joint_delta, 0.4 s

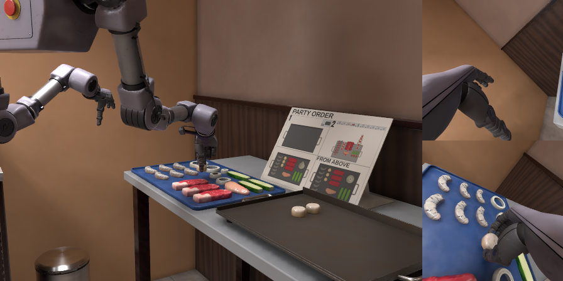R joints 24 -11 66 7 -56 -28, 602 -130 904, 0 0 -100, 89 46 0, 31, tips 15 23 124, 23 70 125, 5 69 126, -12 41 60, -27 38 55. L joints -3 2 125 157 62 -166, 514 236 1088, 39 28 -88, -86 -23 -45, 96, tips 15 12 123, 26 -105 124, 5 -106 125, -16 -106 122, -40 -102 103. Torso joints 622. Base. Camera -703 -823 1261, 88 44 -17, 45 -89 0

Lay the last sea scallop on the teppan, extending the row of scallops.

R494504528503477500485t501507499i500498500m500496499r500500500l500501499 L500499500500500500500 B500500500
